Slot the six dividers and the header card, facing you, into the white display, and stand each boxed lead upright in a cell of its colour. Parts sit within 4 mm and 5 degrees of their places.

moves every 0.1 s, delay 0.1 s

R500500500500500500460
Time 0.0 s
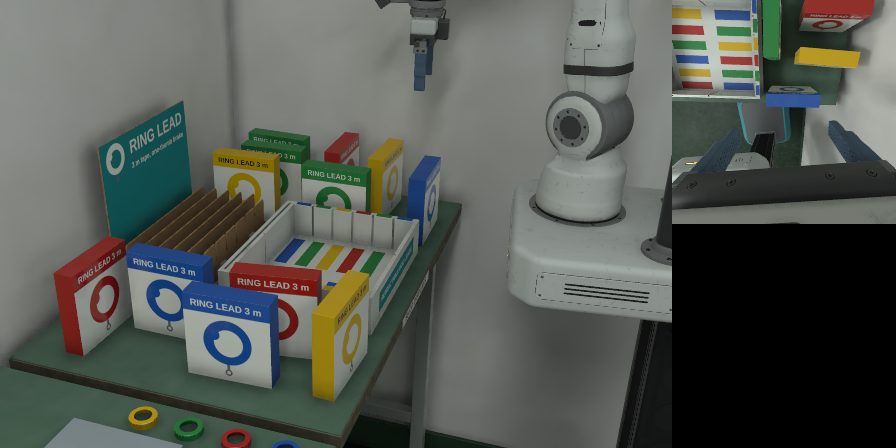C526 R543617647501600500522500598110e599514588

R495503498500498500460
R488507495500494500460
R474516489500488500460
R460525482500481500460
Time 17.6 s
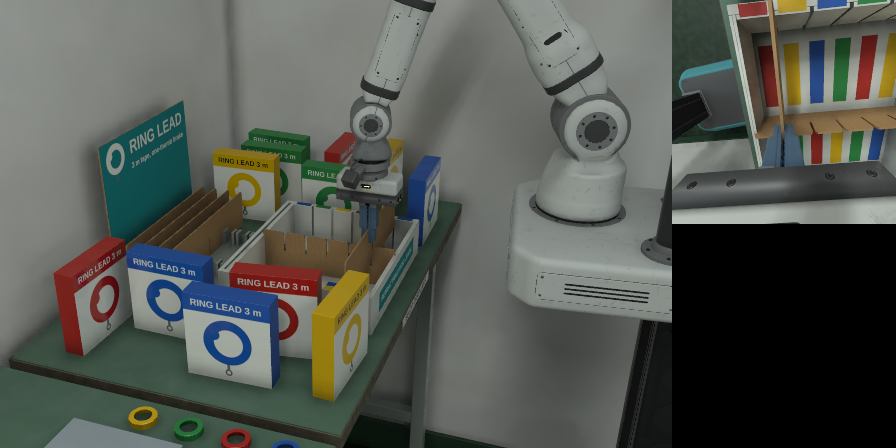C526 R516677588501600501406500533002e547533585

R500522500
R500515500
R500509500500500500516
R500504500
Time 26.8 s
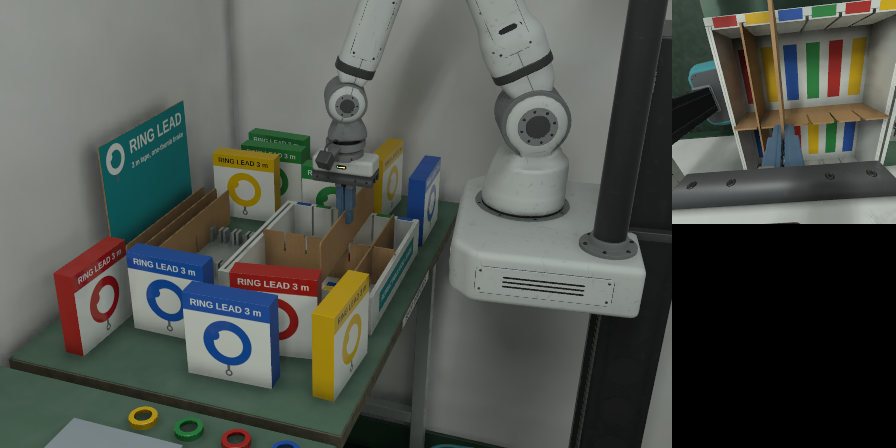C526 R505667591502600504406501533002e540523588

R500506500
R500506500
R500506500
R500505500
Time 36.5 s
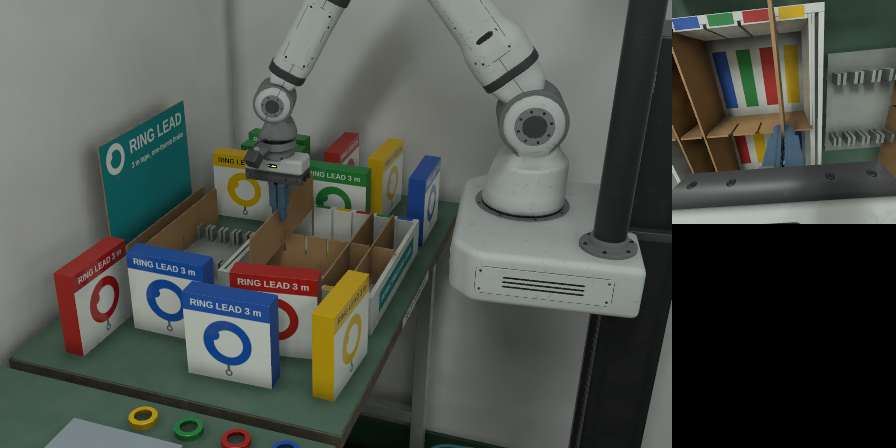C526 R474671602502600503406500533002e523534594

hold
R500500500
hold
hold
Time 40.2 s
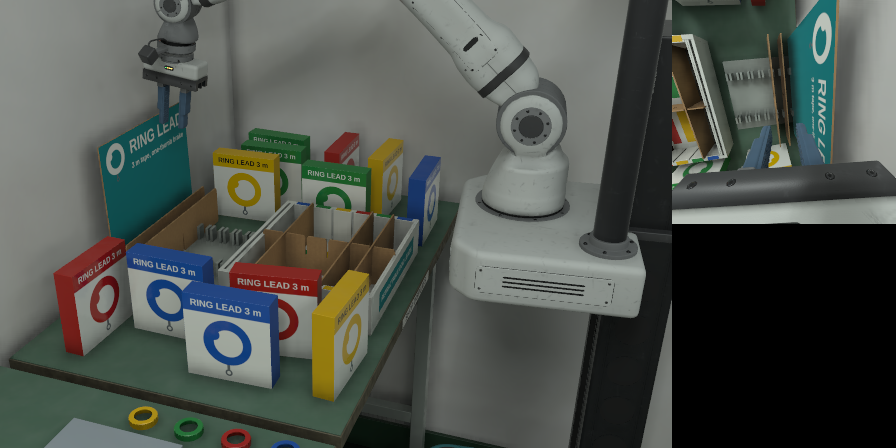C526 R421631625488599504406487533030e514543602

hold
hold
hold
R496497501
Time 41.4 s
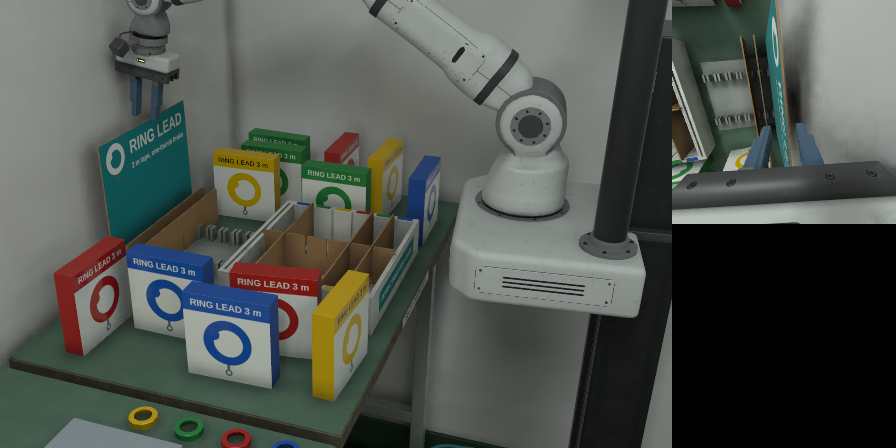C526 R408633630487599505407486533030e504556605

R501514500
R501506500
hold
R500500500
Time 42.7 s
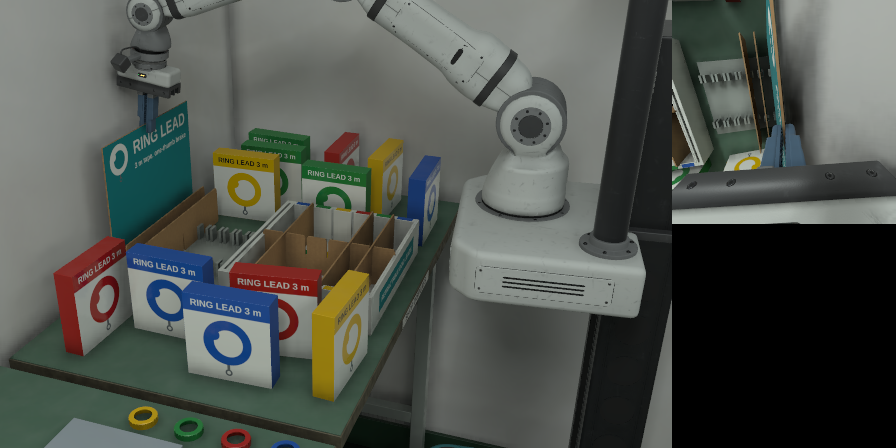C526 R408636630488599505406487533004e503557606

hold
R499495500
R499489500
R499481500
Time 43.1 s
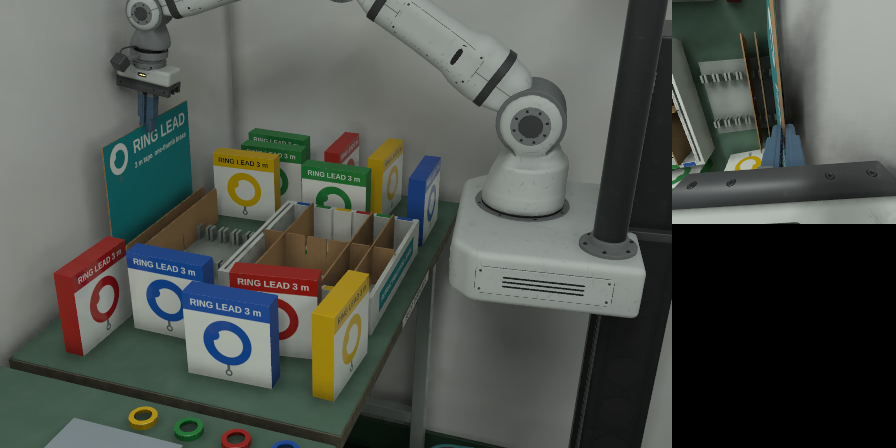C526 R408635630488599504406488533004e503556605

R501475500
R506469498
R512467497
R511471497
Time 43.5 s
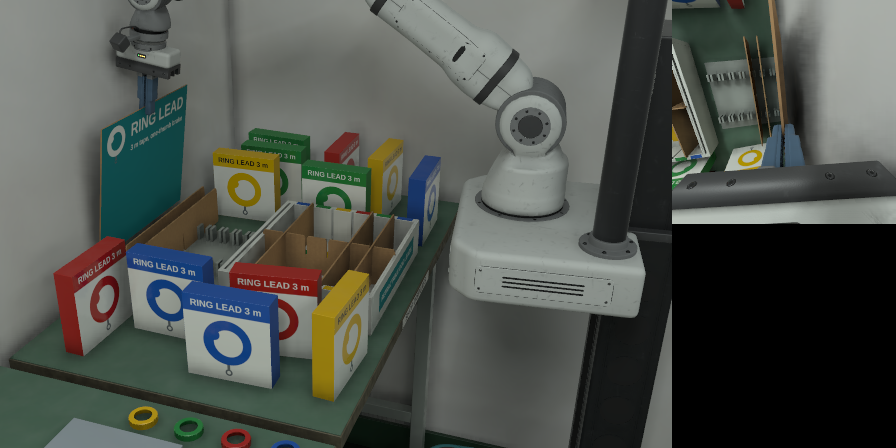C526 R410625629487599505407486533002e505554605

R506477498
R501474500
R502467499
R512464496500500499500
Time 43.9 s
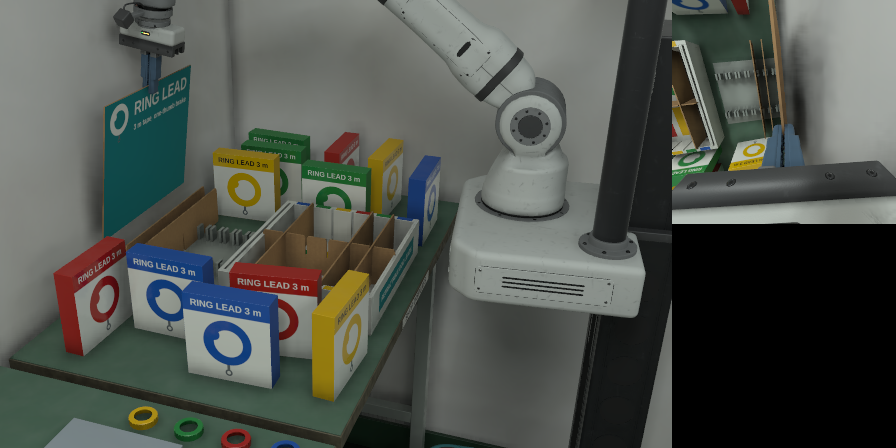C526 R412613628487599505407486533002e510548604

R524472492
R538484487500500497500
R548493483500500496500
R554501481500500495500
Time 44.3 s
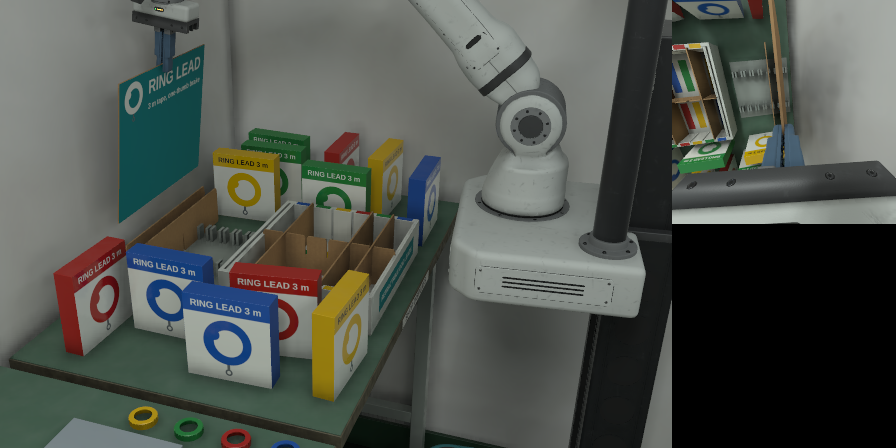C526 R423605624489599505406488533002e517540601

R555507481500500495500
R554512482499500495500
R553514482499500495500
R551516482499500495500
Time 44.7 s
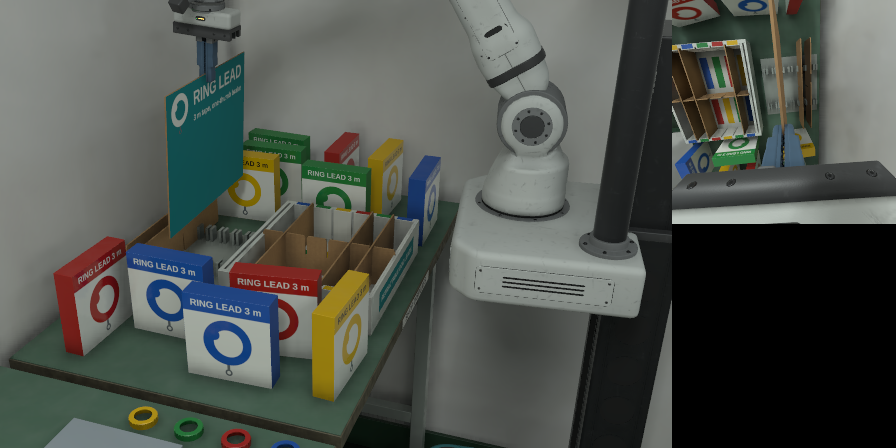C526 R444609616495600504406494533002e533528596

R548515483500500495500
R537512488500500496500
R524507492
R511503496
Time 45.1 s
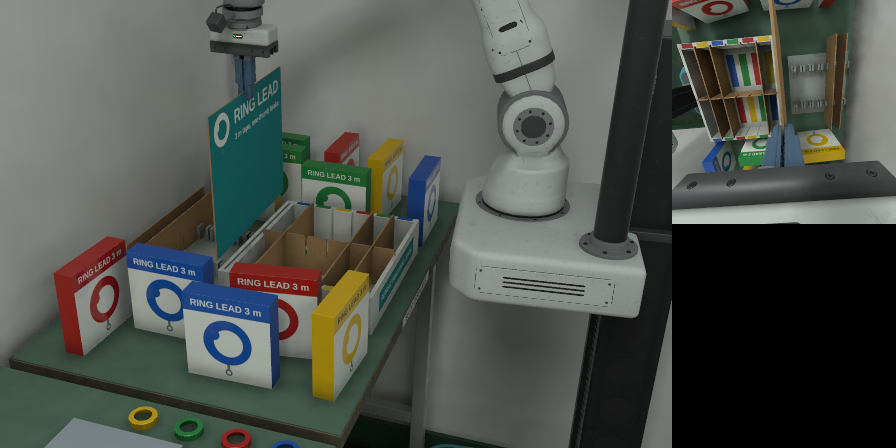C526 R462615609501600504406500533002e546521592

R503501499500500499500
R500500500
hold
hold
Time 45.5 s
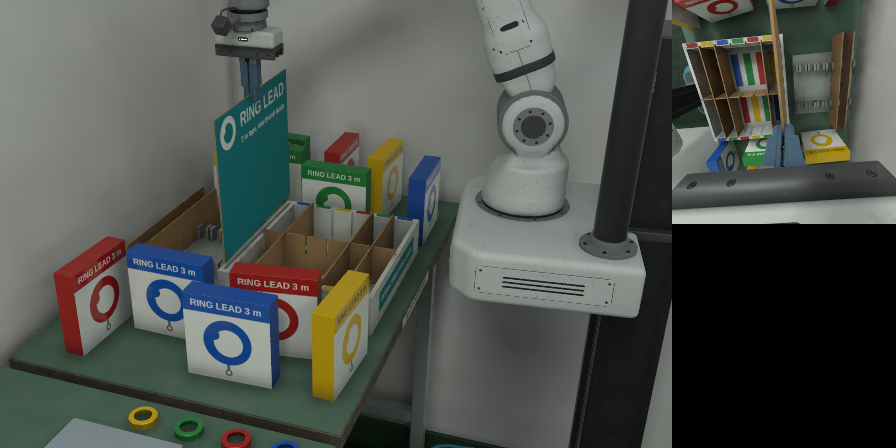C526 R463615608502600504406501533002e546521592

R500500501
R500503502
R500505502
R500505501
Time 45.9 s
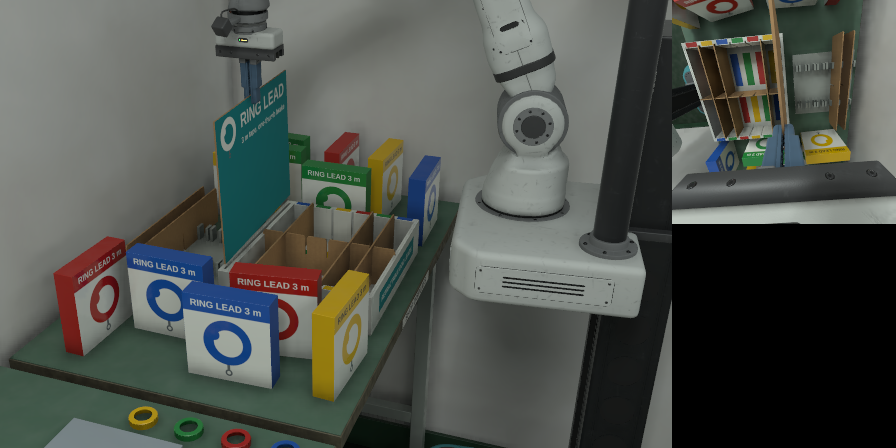C526 R463616609502600504406501533002e546521592

R500505500
R500505500
R500506499
R500506498
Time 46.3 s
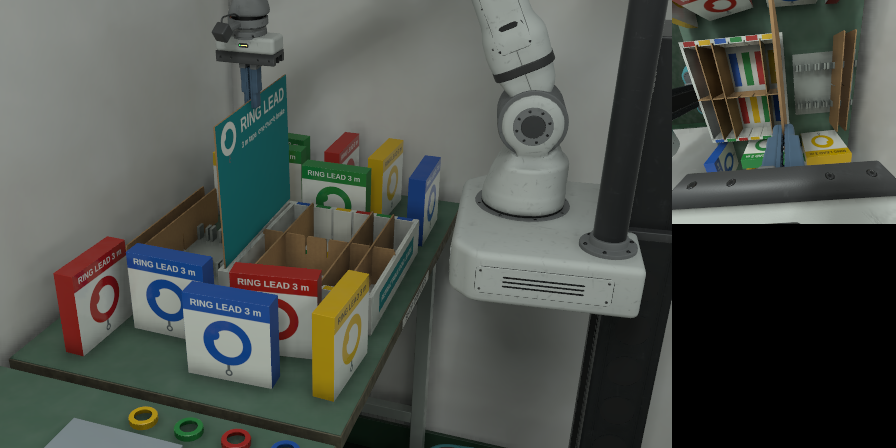C526 R463618609502600504406500533002e545522592

R500506498
R500505499
R500505500
R501505500
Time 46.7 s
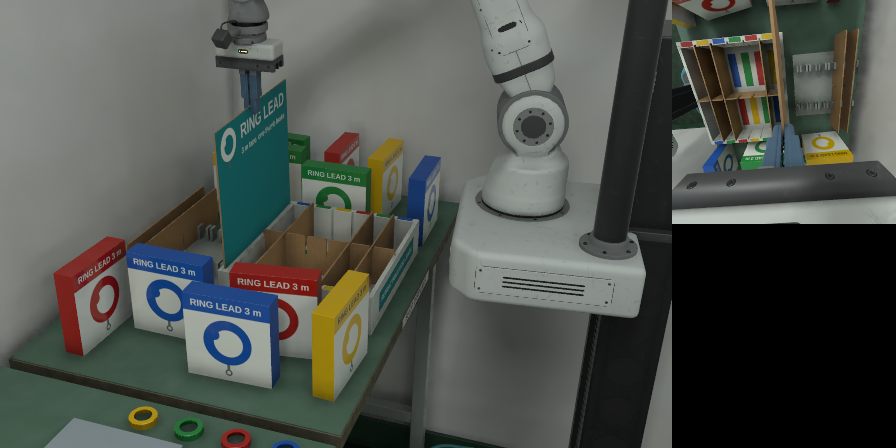C526 R463620608502600504406500533002e544522592

R501504500
hold
hold
hold
R500505502498500500500
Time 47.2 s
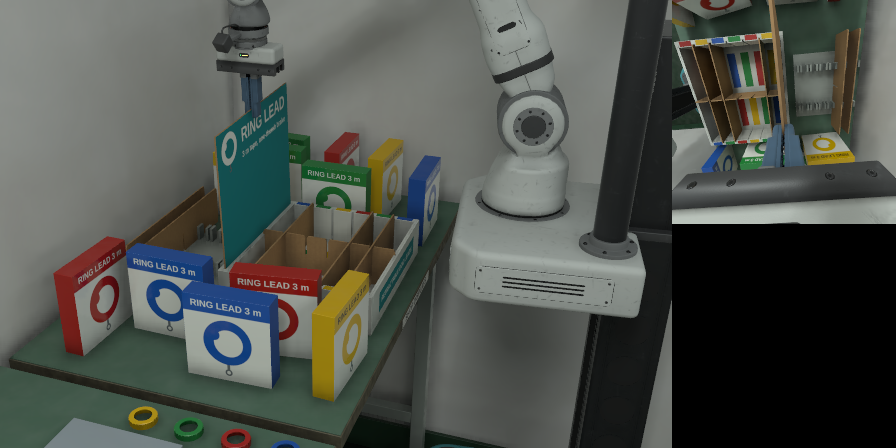C526 R463622608502600504406500533002e543522592

R500511504
R500520505497500500500
R500526505497500500500
R500526504
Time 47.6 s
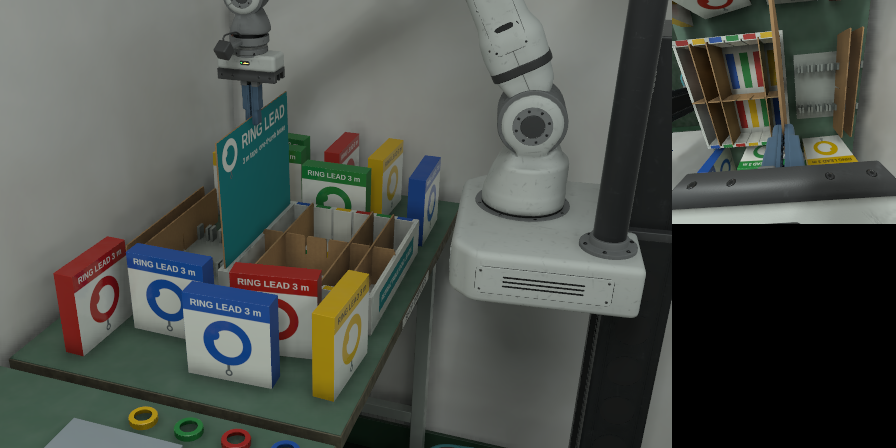C526 R463629610502600500406501533002e540524594

R499521502
R499514500
R500509500500500500516
R500504500
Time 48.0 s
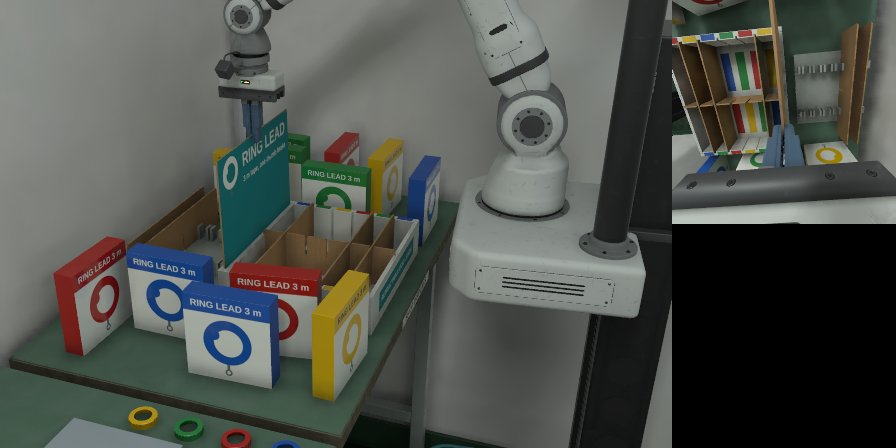C526 R463636610502600500406502533002e537526595

hold
hold
hold
hold
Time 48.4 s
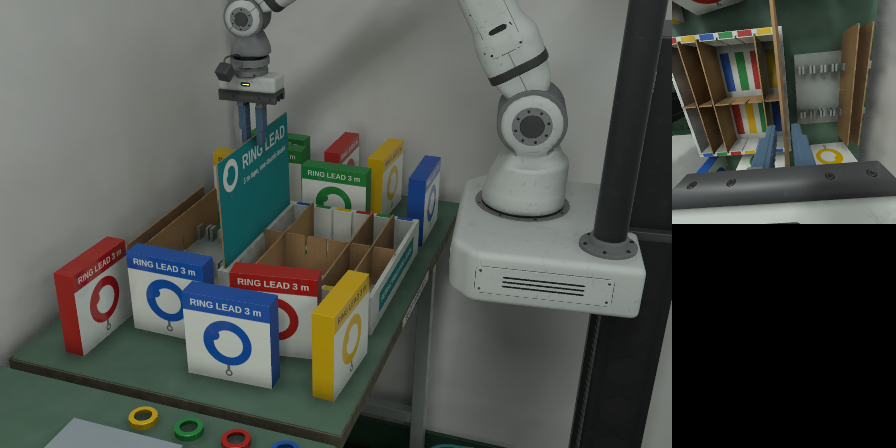C526 R462636610502600500406502533018e537526595

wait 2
R500496500
R500491500
R500482500
R499477500
R491478502
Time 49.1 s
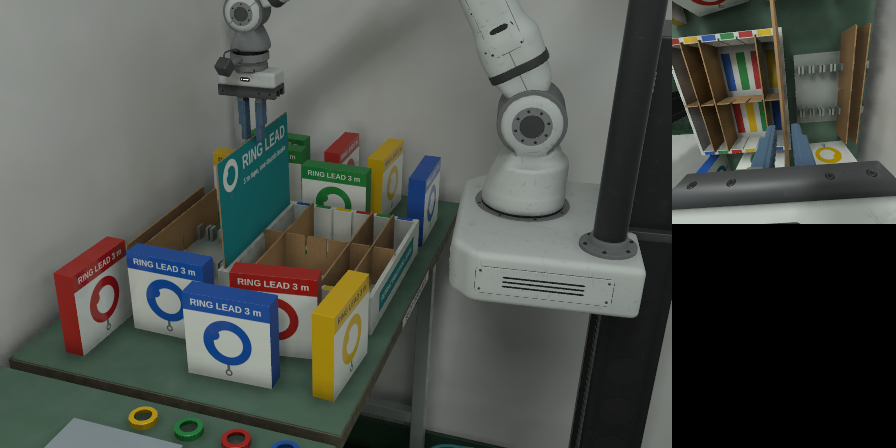C526 R462631610502600500406502533018e539524595

R482487503
R470509505
R463529506
R460545507
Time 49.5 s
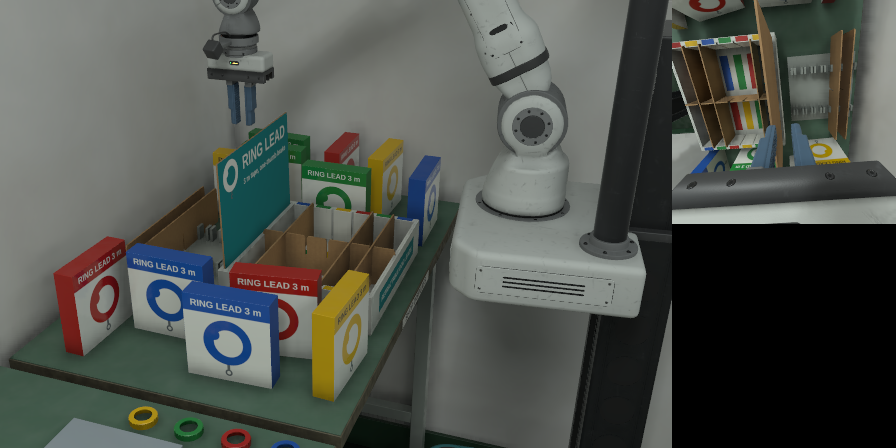C526 R456628612502600500406502533018e535526596

R461552507
R462555507
R463555507501500502500
R464554507
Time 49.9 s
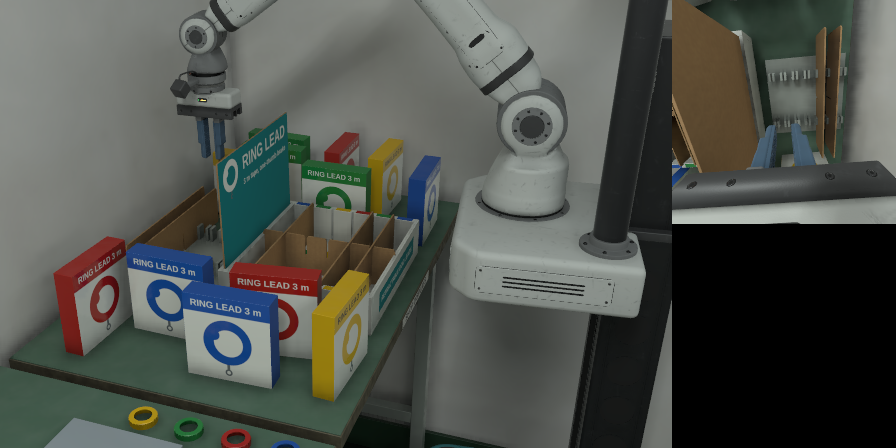C526 R438650616502600500406502533018e512545601

R468550506
R477539504
R486525502
R495511501
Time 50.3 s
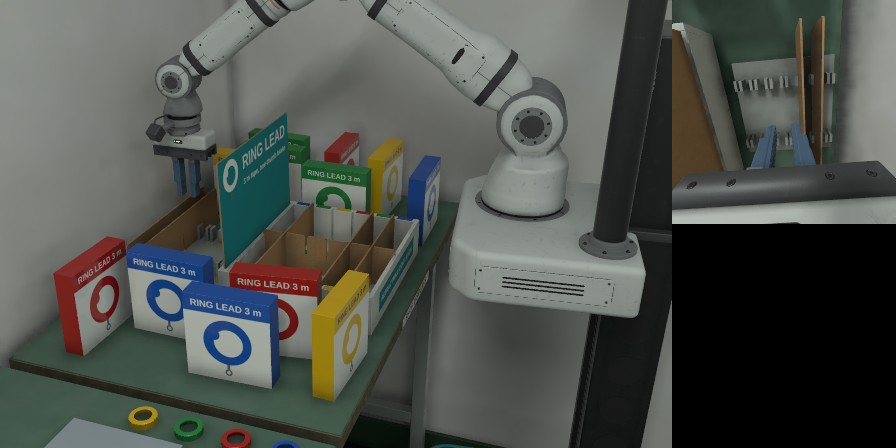C526 R427668619501600500405501533018e501558603

R499503500
hold
hold
R495504499
R489510499
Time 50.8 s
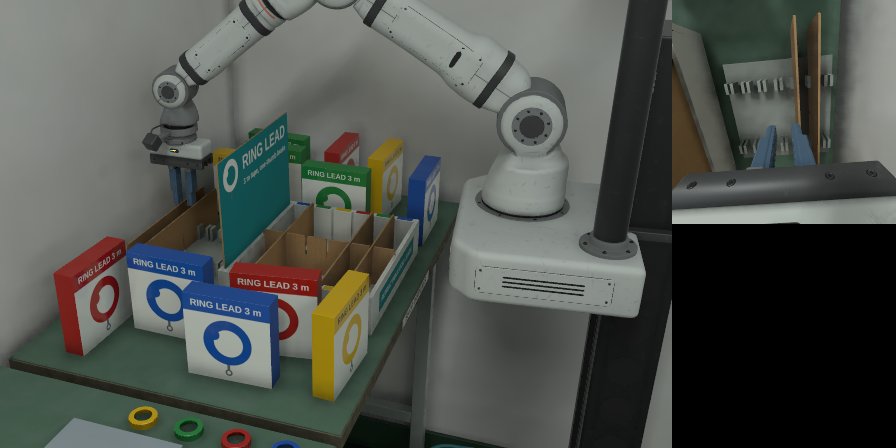C526 R426670619501600500405500533018e500560603

R485520503
R486526506
R492528506
R497526503
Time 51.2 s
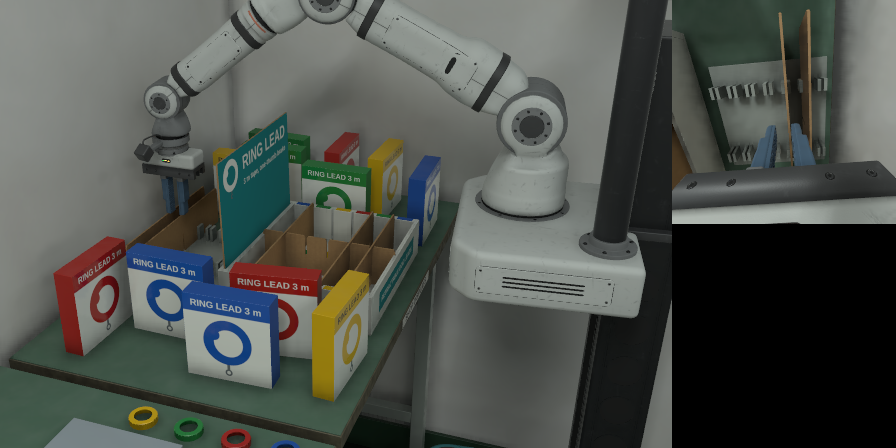C526 R421678620501600500405501533018e495569604

R500520501
R500513501
R500505500
R501502500
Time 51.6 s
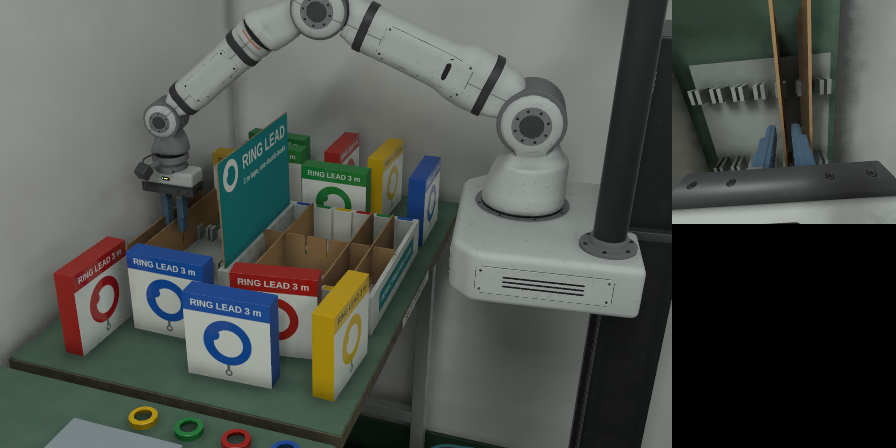C526 R420685621501600500405501533018e493573605

hold
R500500500500500500482
hold
hold
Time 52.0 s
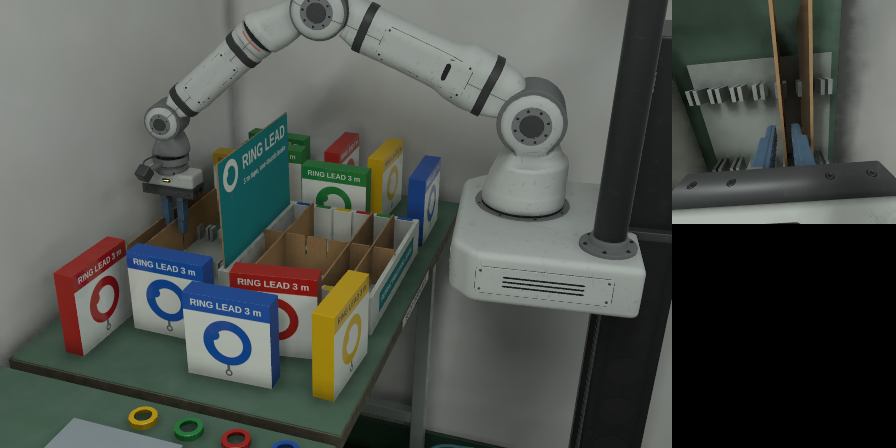C526 R421686621501600500405500533016e493573605

hold
hold
hold
hold
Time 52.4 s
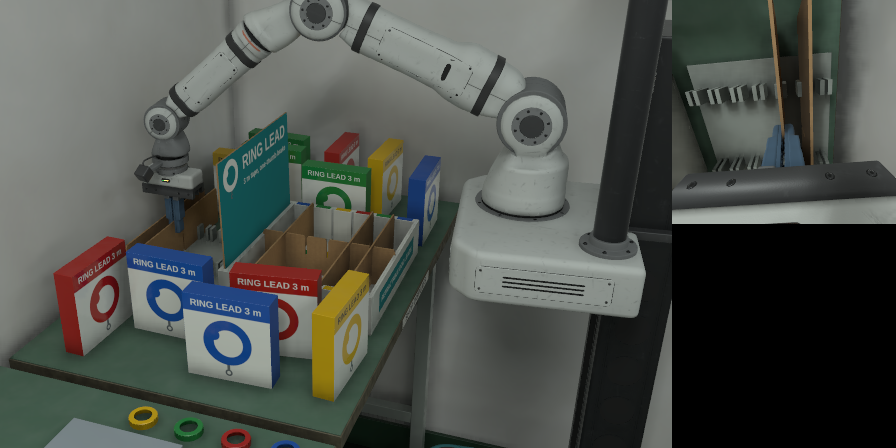C526 R421686621501600500405500533002e493573605

hold
R500490500
R500479500
R501460500
R503446500
R509437498
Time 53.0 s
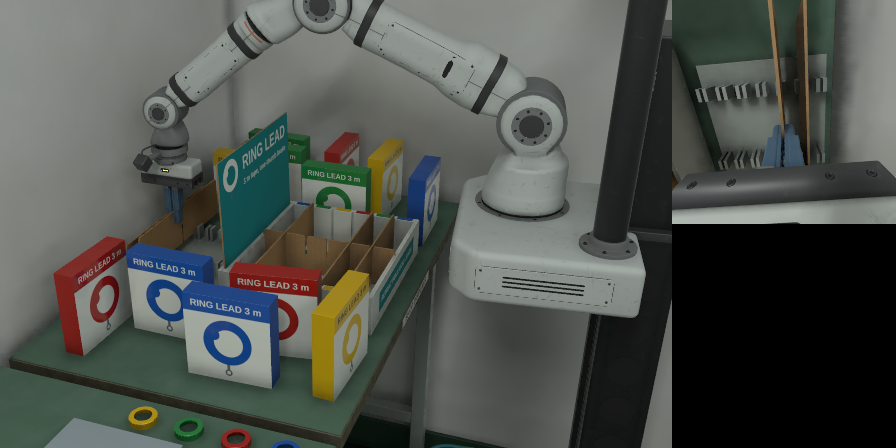C526 R421678621500600500406500533002e496568604

R517437495
R526439492
R533441490
R537442489
